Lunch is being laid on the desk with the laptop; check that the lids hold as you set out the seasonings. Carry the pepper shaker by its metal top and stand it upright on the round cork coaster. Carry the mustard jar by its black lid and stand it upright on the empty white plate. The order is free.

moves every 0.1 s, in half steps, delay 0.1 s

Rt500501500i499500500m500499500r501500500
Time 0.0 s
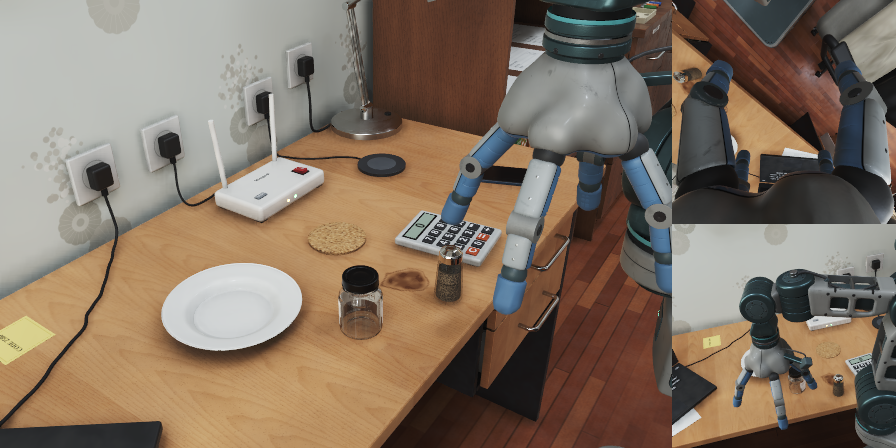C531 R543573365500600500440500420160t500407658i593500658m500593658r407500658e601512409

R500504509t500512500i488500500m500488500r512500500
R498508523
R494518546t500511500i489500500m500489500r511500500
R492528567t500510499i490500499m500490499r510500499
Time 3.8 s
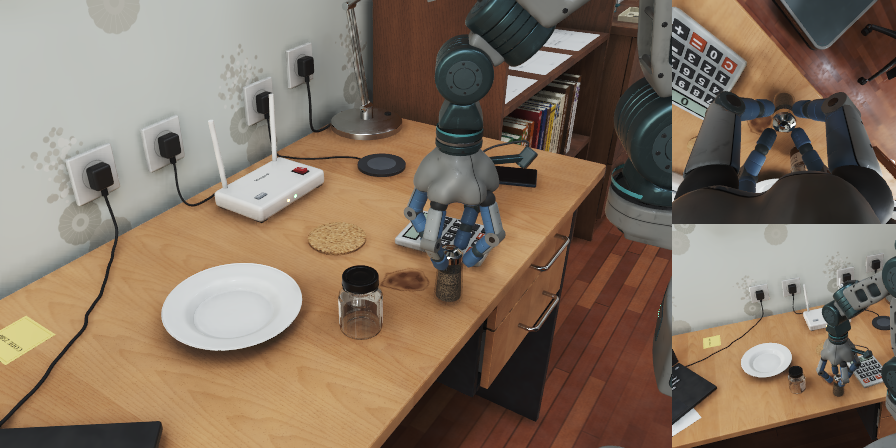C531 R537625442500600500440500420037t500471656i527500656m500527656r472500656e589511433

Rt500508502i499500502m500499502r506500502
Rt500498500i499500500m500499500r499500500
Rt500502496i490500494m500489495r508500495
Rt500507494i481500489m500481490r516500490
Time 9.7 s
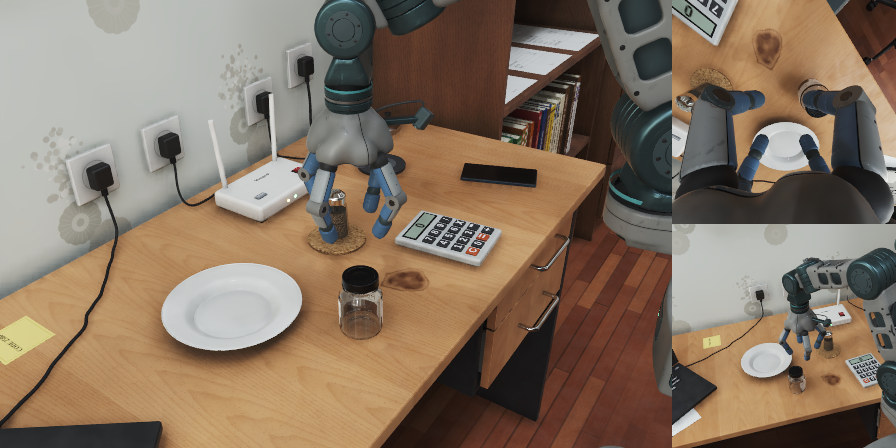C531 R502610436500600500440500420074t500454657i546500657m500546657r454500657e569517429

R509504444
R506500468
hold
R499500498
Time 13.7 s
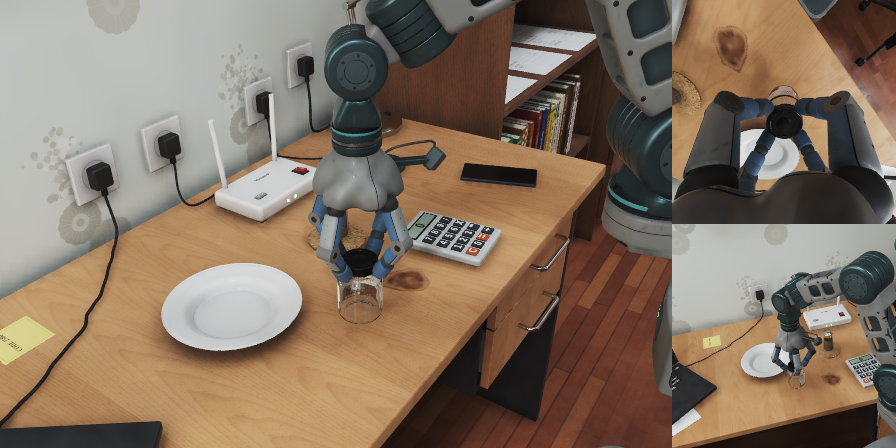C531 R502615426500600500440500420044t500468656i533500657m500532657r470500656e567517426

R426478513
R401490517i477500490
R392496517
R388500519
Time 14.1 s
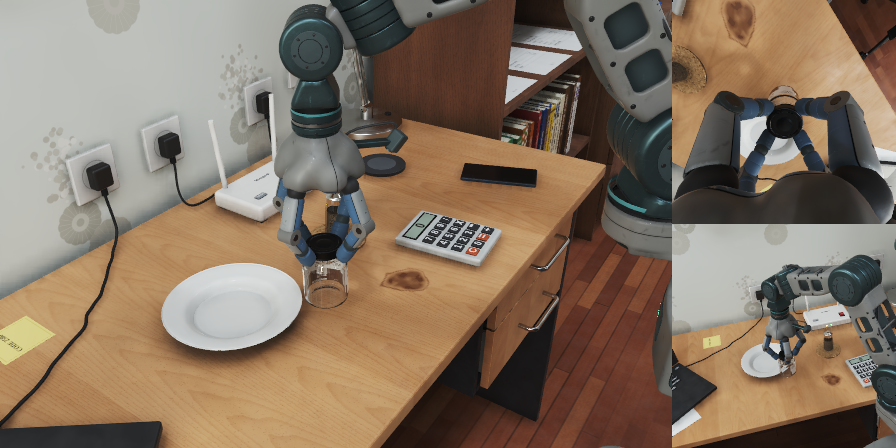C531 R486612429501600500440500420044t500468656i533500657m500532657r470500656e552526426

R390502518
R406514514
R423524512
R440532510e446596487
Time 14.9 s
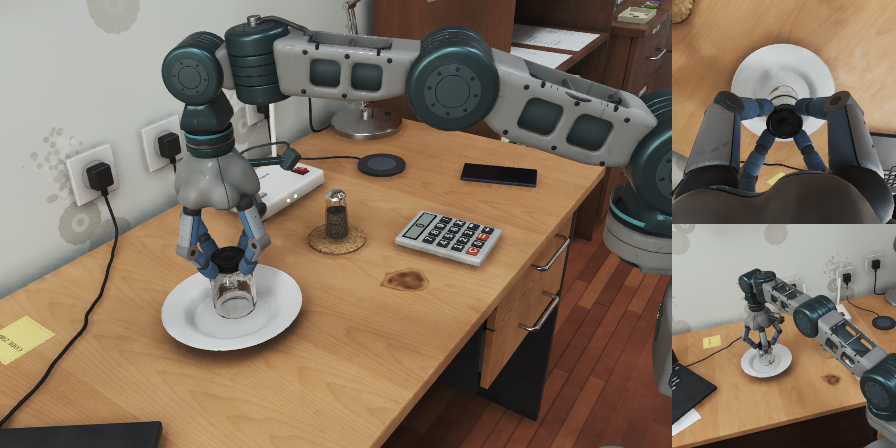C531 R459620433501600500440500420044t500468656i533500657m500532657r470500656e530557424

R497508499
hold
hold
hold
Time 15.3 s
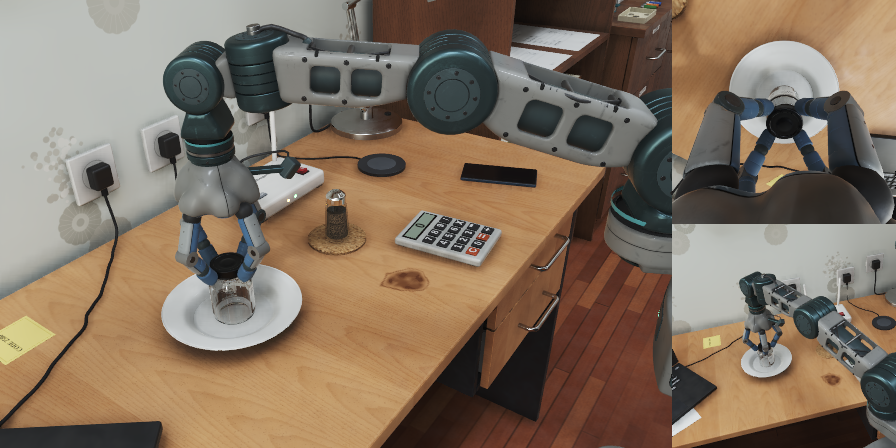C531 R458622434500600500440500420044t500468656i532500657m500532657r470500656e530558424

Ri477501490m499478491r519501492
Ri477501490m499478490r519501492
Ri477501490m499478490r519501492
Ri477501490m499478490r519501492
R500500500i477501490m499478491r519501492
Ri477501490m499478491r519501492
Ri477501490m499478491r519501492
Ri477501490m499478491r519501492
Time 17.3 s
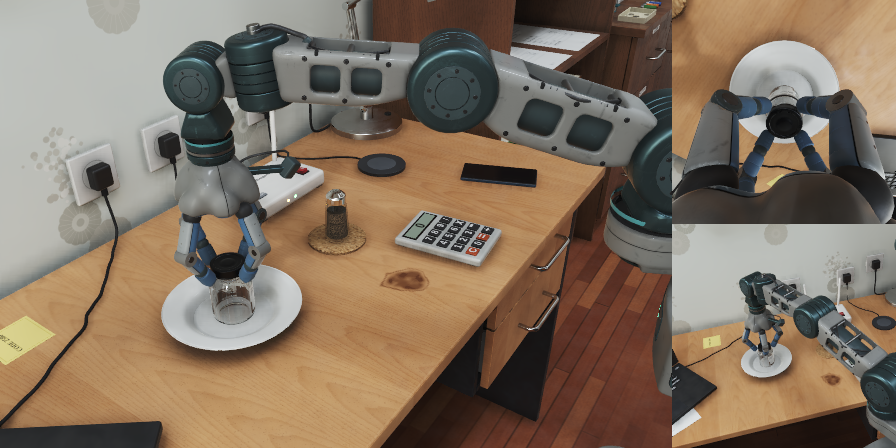C531 R458622433500600500440500420052t500464657i536500657m500536657r466500657e530557424

hold
R500494500t500489500i510500500m500511500r489500500
R500484500t500478501i522500501m500522501r477500501
R502466499t500468500i532500500m500533500r467500500
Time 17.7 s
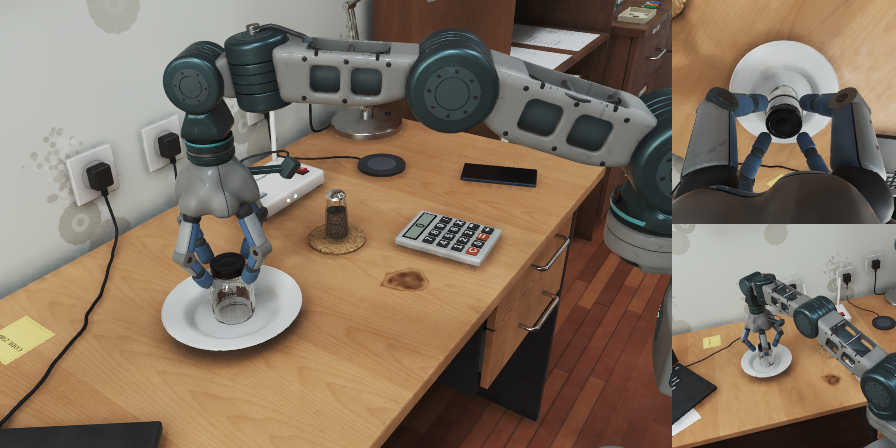C531 R458622433500600500440500420064t500458657i541500657m500541657r459500657e530557424

R506444499t500468500i538500500m500538500r462500500
R516428496t500470501i534500500m500534500r466500500
R531420495t500481501
R546422493i513500499m500513499r487500499
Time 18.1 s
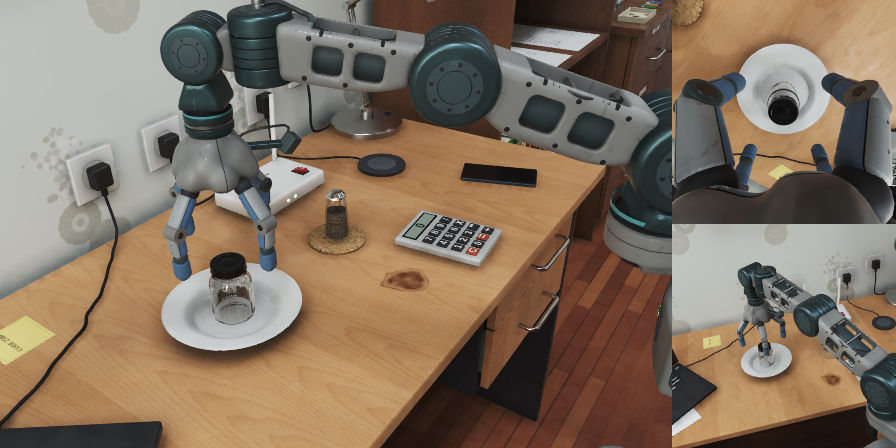C531 R460609433500600500440500420151t500415659i585500659m500585658r415500658e533549424

R555434492t500494499
R552450492t500496499
R542468494
R527482495
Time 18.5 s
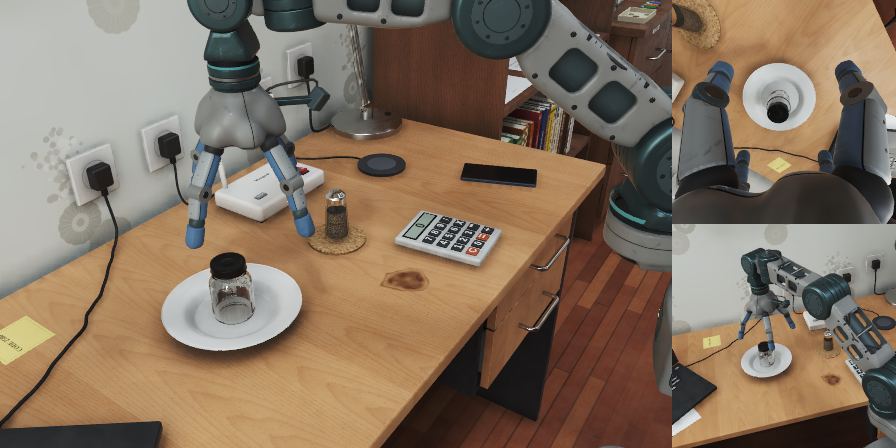C531 R471597431499600500440500420160t500407658i594500657m500594657r406500657e544533423

hold
hold
hold
hold
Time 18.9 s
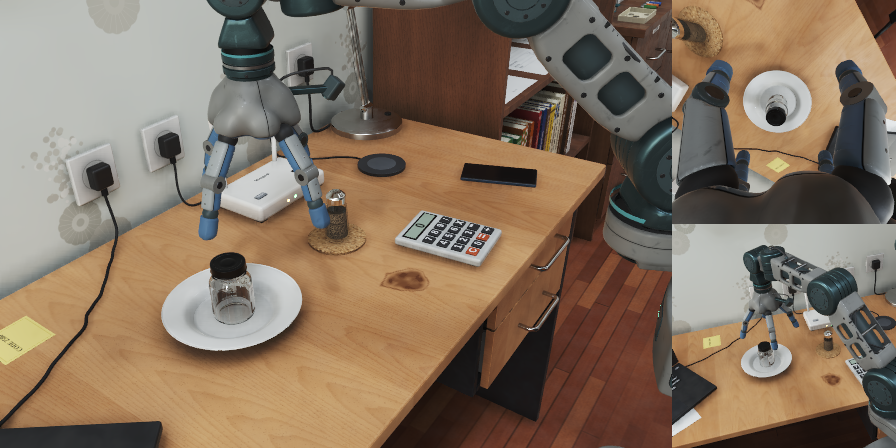C531 R473595431500600500440500420160t500406658i594500657m500594657r406500657e545532423

hold
hold
hold
hold
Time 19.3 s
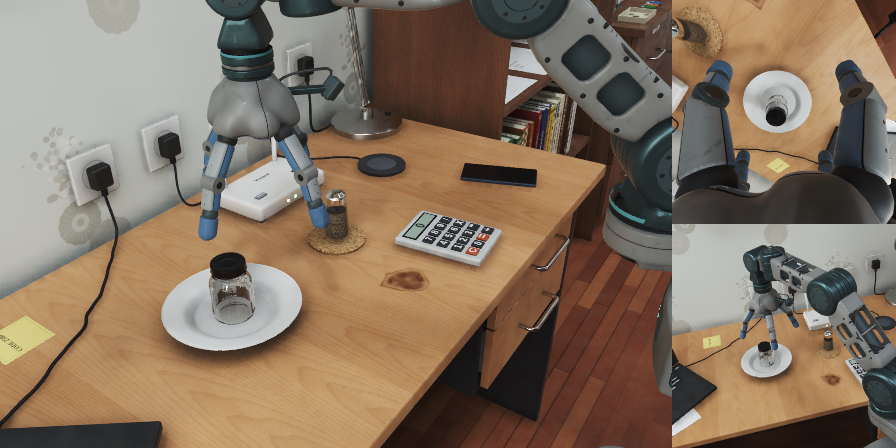C531 R473595431500600500440500420160t500406658i594500657m500594657r406500657e545532423

hold
hold
hold
hold
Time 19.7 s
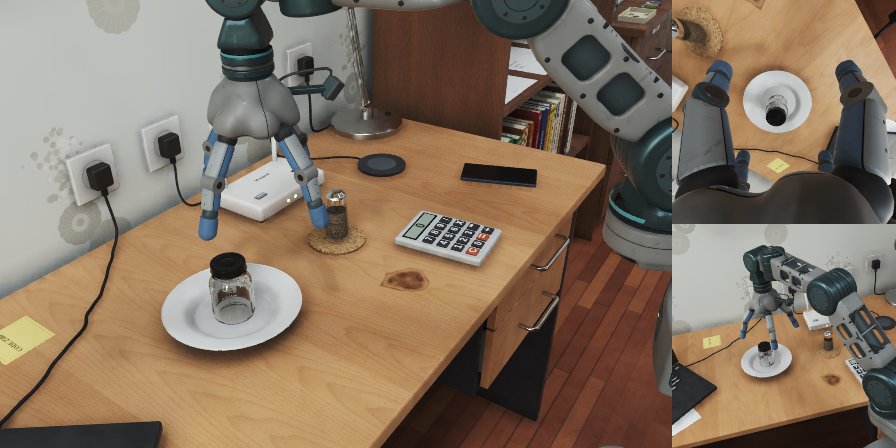C531 R473595431500600500440500420160t500406658i594500657m500594657r406500657e545532423

done
